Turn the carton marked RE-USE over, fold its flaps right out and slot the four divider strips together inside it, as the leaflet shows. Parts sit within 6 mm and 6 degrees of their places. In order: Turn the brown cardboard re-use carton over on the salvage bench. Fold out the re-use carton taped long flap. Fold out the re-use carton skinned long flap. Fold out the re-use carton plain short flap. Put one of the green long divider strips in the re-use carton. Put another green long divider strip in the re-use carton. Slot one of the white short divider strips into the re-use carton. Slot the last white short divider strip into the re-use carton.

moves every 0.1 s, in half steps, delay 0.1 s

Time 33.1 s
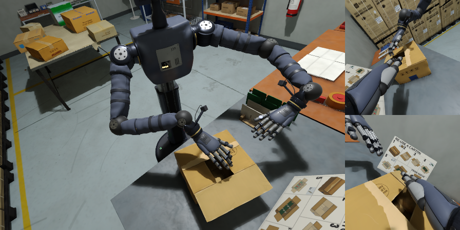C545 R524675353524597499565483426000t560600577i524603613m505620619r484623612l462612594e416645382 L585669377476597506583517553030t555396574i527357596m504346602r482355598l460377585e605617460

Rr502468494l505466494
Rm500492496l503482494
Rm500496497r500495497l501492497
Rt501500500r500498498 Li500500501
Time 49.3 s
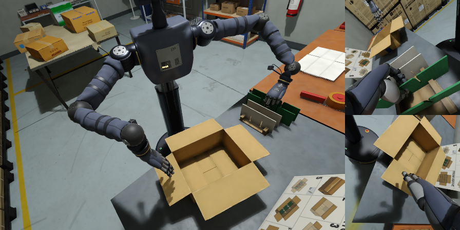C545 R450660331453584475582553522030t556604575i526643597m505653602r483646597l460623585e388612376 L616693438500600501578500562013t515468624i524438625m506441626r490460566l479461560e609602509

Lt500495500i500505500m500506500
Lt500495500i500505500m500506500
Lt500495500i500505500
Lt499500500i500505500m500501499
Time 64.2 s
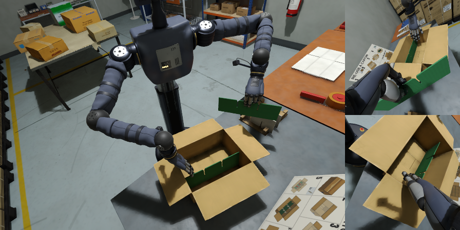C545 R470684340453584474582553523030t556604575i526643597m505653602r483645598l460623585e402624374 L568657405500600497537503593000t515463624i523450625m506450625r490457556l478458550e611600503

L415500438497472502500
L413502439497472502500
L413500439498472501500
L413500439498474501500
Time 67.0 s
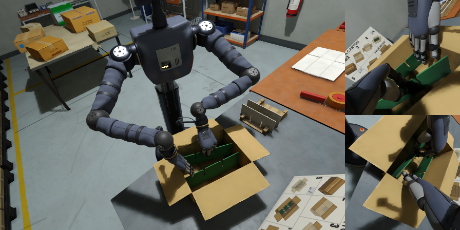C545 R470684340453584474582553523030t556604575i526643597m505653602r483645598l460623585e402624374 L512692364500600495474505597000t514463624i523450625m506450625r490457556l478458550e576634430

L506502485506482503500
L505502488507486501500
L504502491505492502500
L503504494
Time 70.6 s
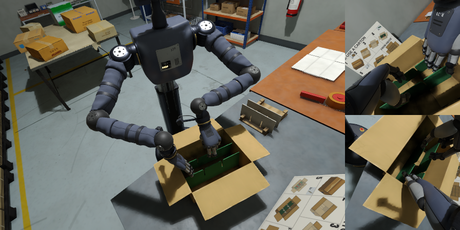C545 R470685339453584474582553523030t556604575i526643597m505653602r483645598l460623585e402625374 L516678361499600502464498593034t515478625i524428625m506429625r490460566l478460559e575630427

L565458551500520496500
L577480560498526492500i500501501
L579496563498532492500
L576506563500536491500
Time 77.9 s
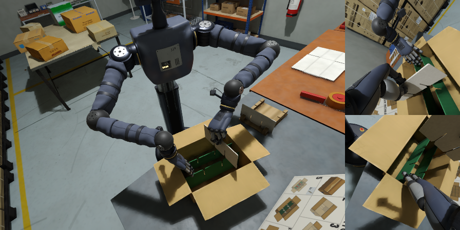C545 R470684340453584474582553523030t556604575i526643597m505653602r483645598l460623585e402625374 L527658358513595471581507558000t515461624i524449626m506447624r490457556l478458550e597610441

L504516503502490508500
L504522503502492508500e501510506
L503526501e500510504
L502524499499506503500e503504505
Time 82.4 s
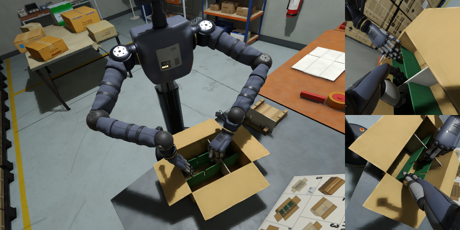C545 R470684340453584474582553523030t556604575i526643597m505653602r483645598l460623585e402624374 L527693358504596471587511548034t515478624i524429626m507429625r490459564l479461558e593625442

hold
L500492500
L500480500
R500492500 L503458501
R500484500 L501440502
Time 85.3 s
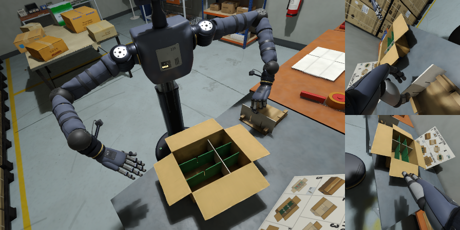C545 R420661338479598503597521487030t556604575i526643597m505653602r483645598l460623585e359608399 L594684421519595476579500561034t515478624i524429626m507429625r490459566l478461559e608598514

hold
hold
L498522501t500498500i500503500m500502500
L497542499t500495500i500506500m500504500
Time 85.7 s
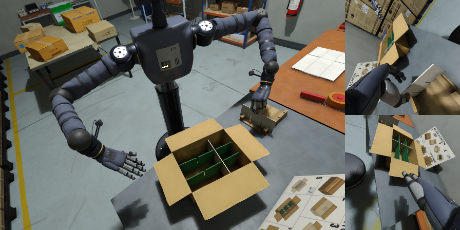C545 R420661338479598503597521487030t556604575i526643597m505653602r483645598l460623585e359608399 L594684421519595476579500561034t515478624i524429626m507429625r490459566l478461559e608598514

L497540499502500499500m500504500
L500528500t500496500i500506500m500504500
L501516502t500496500i500506500m500504500
L499508503t500496500i500506500m500504500
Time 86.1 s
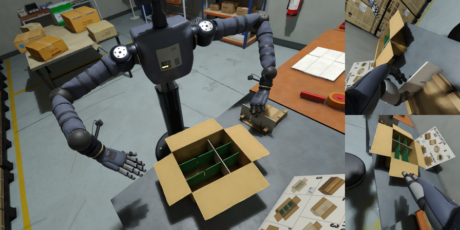C545 R420662338479598503597521487030t556604575i526643597m505653602r483645598l460623585e359608399 L594692421519595476579499561024t515473624i524435626m507433625r490459566l478461559e609600510

Lt500496500i500506500m500504500
Lt500496500i500506500m500504500
Lt500496500i500506499m500504500
Lt500496500i500506499m500504500
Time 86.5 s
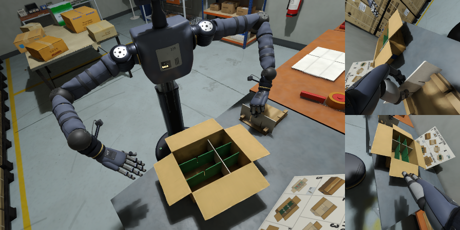C545 R420661338479598503597521487030t556604575i526643597m505653602r483645598l460623585e359608399 L594693421520595476579499561014t515469624i524442626m506438625r490459566l478461559e609601510

Lt499496500i500506500m500505500
Lt499496500m500505500
Lt500496500m500505500
L500498500t500500499m500505500
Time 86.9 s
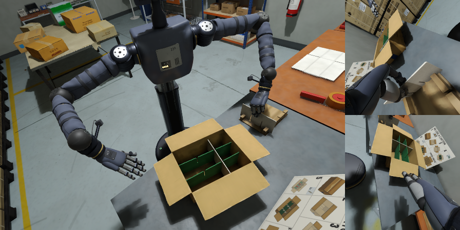C545 R420661338479598503597521487030t556604575i526643597m505653602r483645598l460623585e359608399 L594693421520595476579499561004t515465624i524448626m507444625r490459566l478461559e609601510

L500488500t500498500i499503499m499500500
L500472500t501492498i498507498m500501499r500500499l500500499
L500452500t501485495i498509496m499504497r500500497l501500497
L500434500t502481493i497511496m500506496
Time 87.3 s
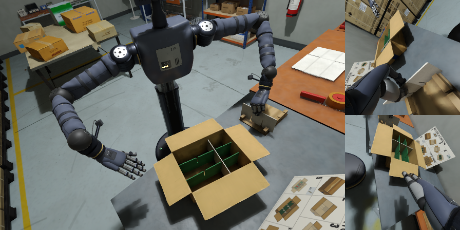C545 R420661338479598503597521487030t556604575i526643597m505653602r483645598l460623585e359608399 L594690421519595476579499561001t515464625i524449626m506447625r490459566l478461559e609600511

L500416500r500500497
L496406497i498507497m500506497r500500497l501499497
L483410486i498507497m499507497
L469422474r500500497
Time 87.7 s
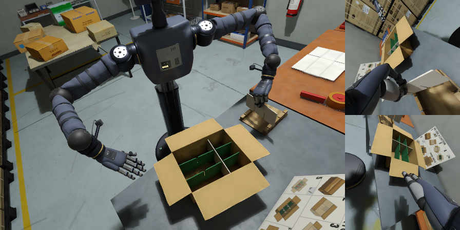C545 R420661338479598503597521487030t556604575i526643597m505653602r483645598l460623585e359608399 L594672421520595476579499561000t514462624i524451625m507447624r490459562l479461556e606595518

R500500500 L449440458499500503500r500500497l500500498
L432458444
L424476437
L422490434498502501500t503483494r499499498l500499499e521526419
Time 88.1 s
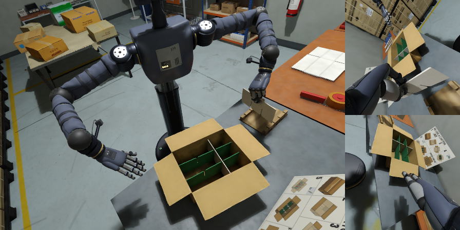C545 R420661339479598503597521487030t556604575i526643597m505653602r483645598l460623585e359608400 L583658412519595476579500561000t514462624i525451625m506447624r490460559l479460553e608597513

L419498433e518520410
L417500434497502502500e511522405
L418500436i496509497r500499499l500499499
L420502435499500503500
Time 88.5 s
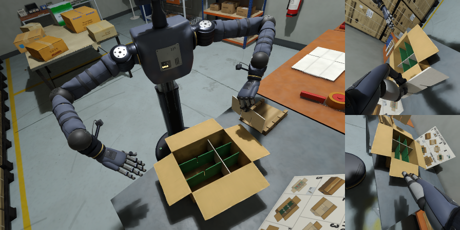C545 R420662338479598503597521487030t556604575i526643597m505653602r483645598l460623585e359608400 L565657397518595475580501560000t514462624i525451625m506447624r490459557l479459552e612602493

L420500435499500503500
L418500436497502504500t504483494r500499499
L418500436
L420500435e469512400
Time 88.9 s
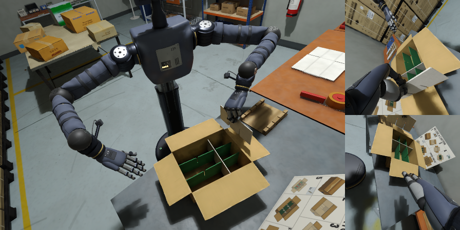C545 R420661338479598503597521487030t556604575i526643597m505653602r483645598l460623585e359608400 L549657385516595474580503560000t514462624i523451625m506447624r490458556l478459551e609608470

L420500435497500502500
L418500436497502502500
L418500436
L420500435497502502500
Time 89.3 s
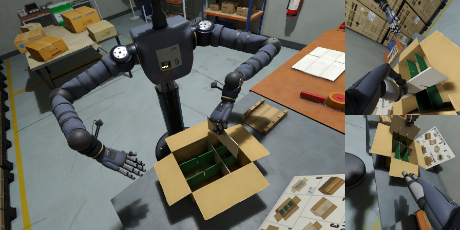C545 R420661338479598503597521487030t556604575i526643597m505653602r483645598l460623585e359608400 L528657368514595473581505559000t514462624i523451625m506448624r490457556l478458551e601611448

L421500437
L423500440
L438500450498500501500e446500445
L457500464i498508497m500508496
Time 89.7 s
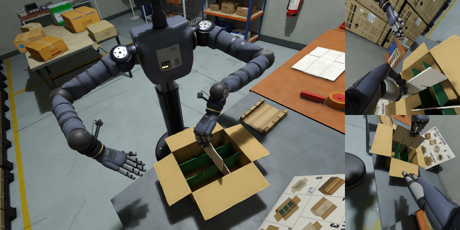C545 R420661338479598503597521487030t556604575i526643597m505653602r483645598l460623585e359608400 L511658354513595472581506558000t514462624i523451625m506448624r490457556l478458551e587614430

L480500484
L496500497498500501500
hold
hold
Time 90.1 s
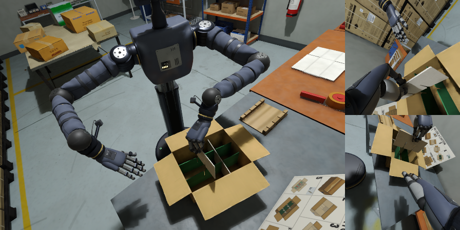C545 R420662338479598503597521487030t556604575i526643597m505653602r483645598l460623585e359608400 L504658349513595471581506558000t515462624i523451625m507448624r490457556l478458551e581614425

L500504500499494503500
L499510498501488506500
L499516498503484505500
L500520500503486505500
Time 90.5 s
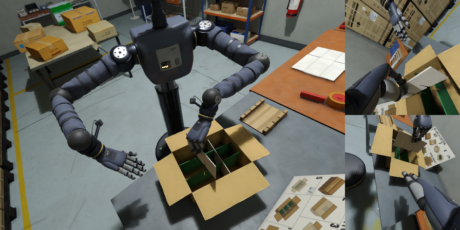C545 R420661338479598503597521487030t556604575i526643597m505653602r483645598l460623585e359608400 L504659349512595472578508562000t515462624i523451625m507448624r490457556l478458551e581615426

L501522502501496502500
L501522502500508500500i498507497
L500518500500518500500
L502514499500522500500
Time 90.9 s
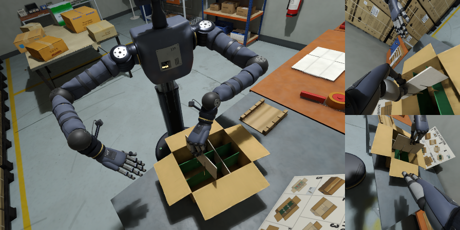C545 R420661338479598503597521487030t556604575i526643597m505653602r483645598l460623585e359608400 L504664349511596474576509564000t515462624i523451625m507448624r490457556l478458551e581618426

L503514501500518500500
L501518502500512500500
L500524500
L500530500500502500500t504482493i499506498m498508495
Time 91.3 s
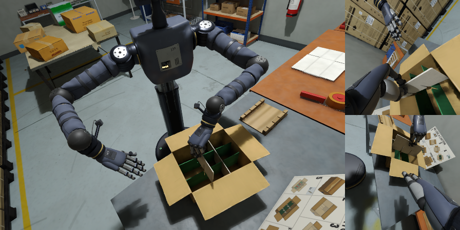C545 R420661338479598503597521487030t556604575i526643597m505653602r483645598l460623585e359608400 L505667349508596473583509554000t514463624i523452625m507448624r490457556l478458551e581619427

L500542500
L498548501e495516503
L498544501e494514501
L500536500
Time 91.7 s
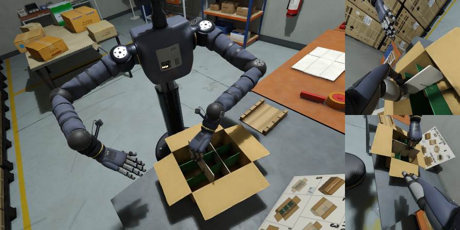C545 R420661338479598503597521487030t556604575i526643597m505653602r483645598l460623585e359608400 L504676349507596473584509553000t515462624i525451625m506448624r490457556l478458551e580622427

L501532502
L500530500
L500534500
L500536500
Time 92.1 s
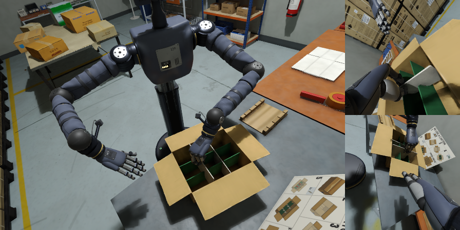C545 R420661338479598503597521487030t556604575i526643597m505653602r483645598l460623585e359608400 L504684349507596473584509553000t515462624i525451625m506448624r490457556l478458551e579626428

L500534500
L500528500
L500522500
L499514503
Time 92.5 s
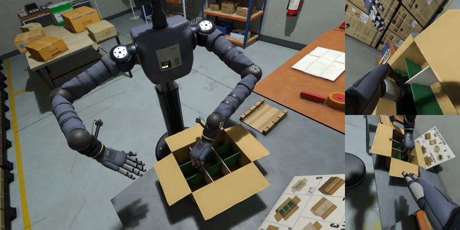C545 R420661338479598503597521487030t556604575i526643597m505653602r483645598l460623585e359608400 L504691349507596473584509553000t515462624i525451625m506448624r490457556l478458551e577630428

L501506502
L500502500
hold
hold
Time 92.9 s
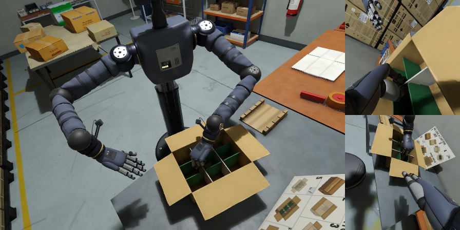C545 R420661338479598503597521487030t556604575i526643597m505653602r483645598l460623585e359608400 L504693349507596473584509553000t515462624i525451625m506448624r490457556l478458551e576631429

Lt503486495i498505498m500506497
Lt501495499i499502500m500502499
Lt500501500i500499500m500499500
Lt500502500i500498501m500498500
Lt500503500i500497501m500497500
Lt500504500i500496501m500496500
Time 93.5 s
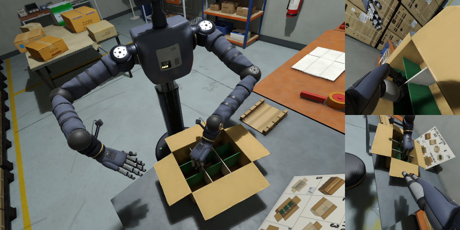C545 R420661338479598503597521487030t556604575i526643597m505653602r483645598l460623585e359608400 L504693349507596473584509553001t514464624i525449626m506447624r490457556l478458551e576631429

Lt500511500i501484500m500487501r500500503l500500503
Lt501513500i501482499m500484501r500501504l500501503
Lt501509500i500484499r500502507l501502506
Li498491499r500501504
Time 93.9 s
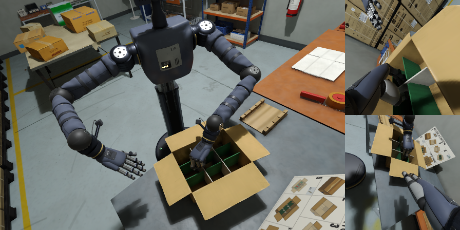C545 R420661338479598503597521487030t556604575i526643597m505653602r483645598l460623585e359608400 L504693349507596473584509553027t515476625i525434626m506432625r490458559l478459554e576631429

Lt500501500r500499504l500500503
Lr500500502l500500502
Lr500500502l500500502
hold
L500498500r500501501
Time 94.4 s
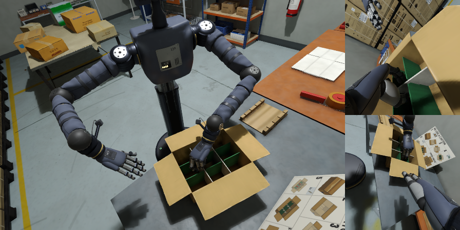C545 R420661338479598503597521487030t556604575i526643597m505653602r483645598l460623585e359608400 L504693349507596473584509553034t515478624i523429626m506429625r490459564l478460559e576631429

L500488500r500501501
L500472500
L503452501r500500501
L503434501
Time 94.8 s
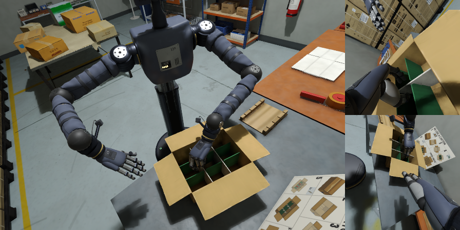C545 R420661338479598503597521487030t556604575i526643597m505653602r483645598l460623585e359608400 L504689349507596473584509553034t515478624i523429626m506429625r490460566l478460559e577630428

L507424505501500502500
L519424514501498506500
L546442529500494512500e555472540
L570464543499492519500
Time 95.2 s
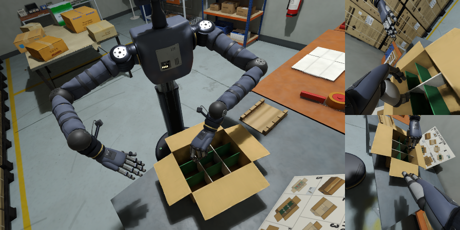C545 R420662338479598503597521487030t556604575i526643597m505653602r483645598l460623585e359608400 L507673351505596472583511554034t515478624i523429626m506429625r490460566l478460559e582623429

L584478552499492523500
L590484555499492523500
L590484555499490523500
L588484554499490523500
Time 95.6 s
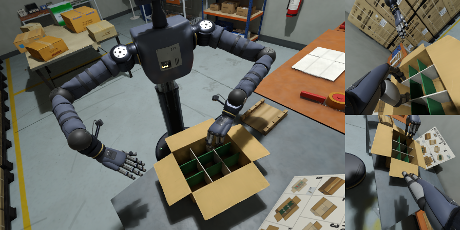C545 R420661338479598503597521487030t556604575i526643597m505653602r483645598l460623585e359608400 L523668361492596472578524558034t515478624i523429626m506429625r490460566l478460559e598621448

L588486554499490523500
L589486556499490523500
L589486556499490523500
L589486556499490523500
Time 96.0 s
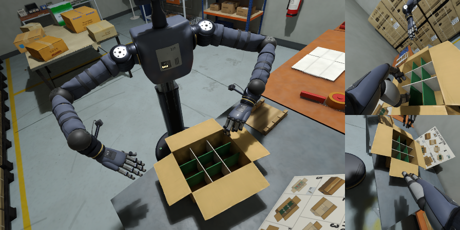C545 R420661338479598503597521487030t556604575i526643597m505653602r483645598l460623585e359608400 L545664375476592469566539565034t515478624i523429626m506429625r490460566l478460559e608618471

L589484556499492523500
L588486554500492525500
L588486554500490525500e502476572
L585488553499490523500e500468562
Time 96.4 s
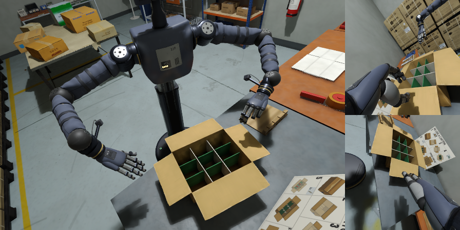C545 R420661338479598503597521487030t556604575i526643597m505653602r483645598l460623585e359608400 L562661385464587466554549568034t515478624i523429626m506429625r490460566l478460559e610617492

L567488543499494519500e498478545
L546492529499496514500e497492527
L524496514
hold
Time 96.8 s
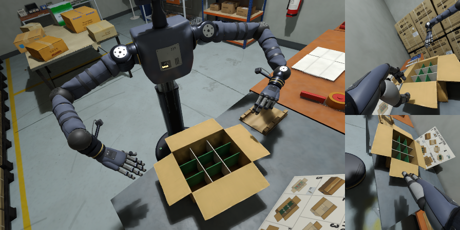C545 R420661339479598503597521487030t556604575i526643597m505653602r483645598l460623585e359608400 L578658395454580463542557571034t515478624i523429626m506429625r490460566l478460559e609612503

hold
hold
hold
hold
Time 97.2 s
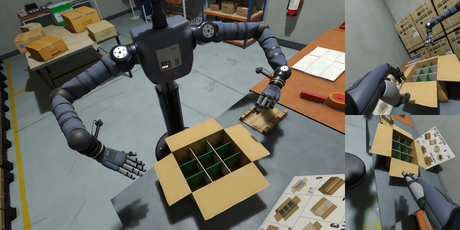C545 R420661338479598503597521487030t556604575i526643597m505653602r483645598l460623585e359608400 L578658395453580463542557571034t515478624i523429626m506429625r490460566l478460559e609611503

hold
hold
hold
hold
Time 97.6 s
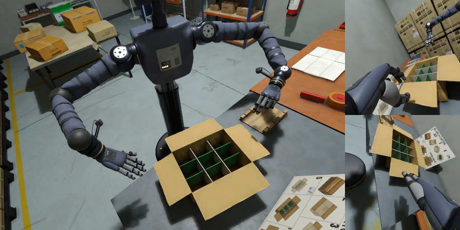C545 R420661338479598503597521487030t556604575i526643597m505653602r483645598l460623585e359608400 L578658395453580463542557571034t515478624i523429626m506429625r490460566l478460559e609611503

hold
hold
hold
hold
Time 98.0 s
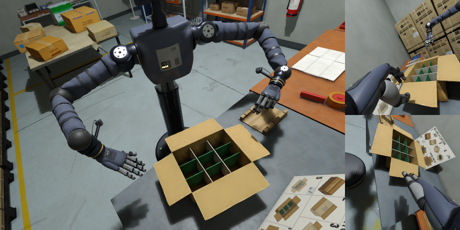C545 R420661338479598503597521487030t556604575i526643597m505653602r483645598l460623585e359608400 L578658395453580463542557571034t515478624i523429626m506429625r490460566l478460559e609611503

done
